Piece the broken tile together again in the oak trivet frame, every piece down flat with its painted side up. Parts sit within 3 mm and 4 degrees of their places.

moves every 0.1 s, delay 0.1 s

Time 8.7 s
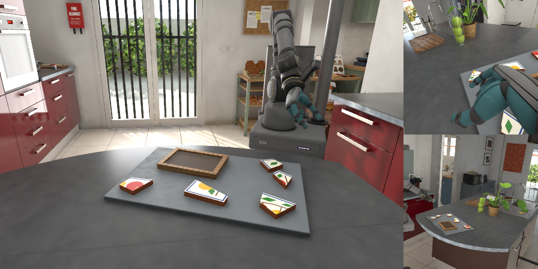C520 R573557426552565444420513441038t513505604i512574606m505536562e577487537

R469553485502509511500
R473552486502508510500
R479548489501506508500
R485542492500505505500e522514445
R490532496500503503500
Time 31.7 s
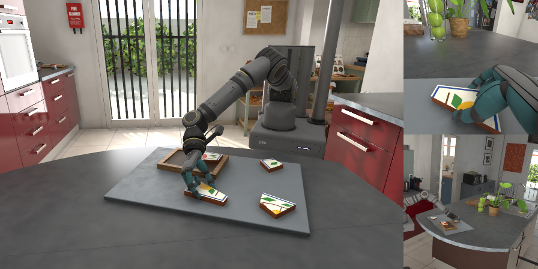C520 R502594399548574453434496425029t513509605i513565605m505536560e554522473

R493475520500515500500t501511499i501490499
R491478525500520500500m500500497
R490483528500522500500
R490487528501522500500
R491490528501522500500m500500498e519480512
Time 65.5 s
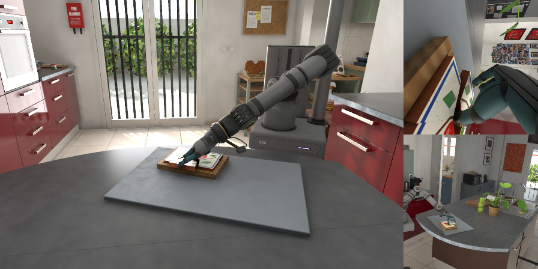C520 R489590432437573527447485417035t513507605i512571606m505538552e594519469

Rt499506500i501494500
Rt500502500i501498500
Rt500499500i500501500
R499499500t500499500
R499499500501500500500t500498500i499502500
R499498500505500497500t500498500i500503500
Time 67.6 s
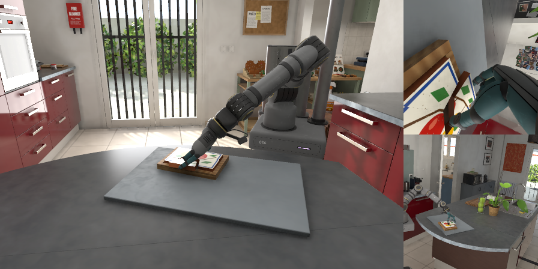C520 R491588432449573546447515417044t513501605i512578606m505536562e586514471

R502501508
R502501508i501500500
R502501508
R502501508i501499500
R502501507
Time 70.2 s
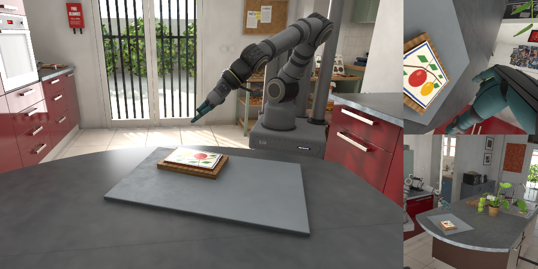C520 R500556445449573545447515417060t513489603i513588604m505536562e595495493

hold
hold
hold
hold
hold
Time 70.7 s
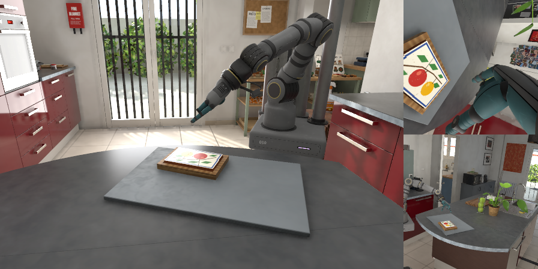C520 R500556445449573546446515417060t513489603i513588604m505536562e595496493

hold
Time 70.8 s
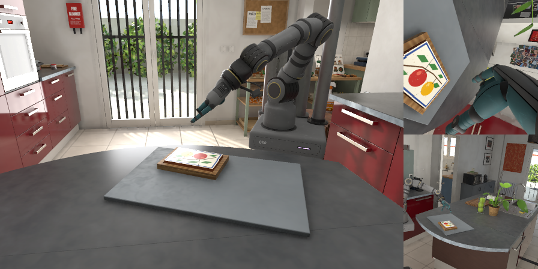C520 R500556445449573546446515417060t513489603i513588604m505536562e595496493

hold
hold
hold
hold
hold
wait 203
done
